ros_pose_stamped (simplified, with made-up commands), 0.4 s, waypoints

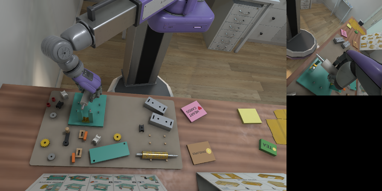R 434 -454 139, -4 -19 -98, 20 96 -19, 20, tips 17 31 121, 22 67 123, 3 66 123, -12 64 120, -28 64 108. Base. Camera 885 -458 766, -52 28 -81, 23 96 18
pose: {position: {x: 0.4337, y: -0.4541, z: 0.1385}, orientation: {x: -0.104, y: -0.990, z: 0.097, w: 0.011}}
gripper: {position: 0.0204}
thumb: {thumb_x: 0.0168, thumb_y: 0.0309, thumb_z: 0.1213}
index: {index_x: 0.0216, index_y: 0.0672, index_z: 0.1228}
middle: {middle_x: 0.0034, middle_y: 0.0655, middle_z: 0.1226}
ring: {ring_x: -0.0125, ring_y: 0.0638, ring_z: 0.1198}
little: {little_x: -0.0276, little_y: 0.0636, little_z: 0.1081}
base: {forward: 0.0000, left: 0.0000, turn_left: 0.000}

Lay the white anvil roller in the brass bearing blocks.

pose: {position: {x: 0.4331, y: -0.4585, z: 0.1059}, orientation: {x: -0.054, y: -0.993, z: 0.105, w: 0.015}}
gripper: {position: 0.0056}
thumb: {thumb_x: 0.0182, thumb_y: 0.0720, thumb_z: 0.0972}
index: {index_x: 0.0199, index_y: 0.0407, index_z: 0.1136}
middle: {middle_x: 0.0043, middle_y: 0.0514, middle_z: 0.1167}
ring: {ring_x: -0.0115, ring_y: 0.0548, ring_z: 0.1168}
little: {little_x: -0.0277, little_y: 0.0636, little_z: 0.1081}
base: {forward: 0.0002, left: -0.0001, turn_left: 0.000}
